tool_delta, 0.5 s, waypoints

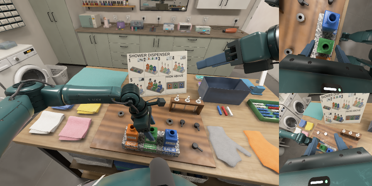R 195 153 296, -45 64 62, 87 16 46, 56. L 53 450 268, 40 91 -7, -15 -1 -99, 68. Base. Camera 580, 0 66 75, 100 0 0

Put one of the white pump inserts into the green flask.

R451603628477478511478 L413491392526501442500
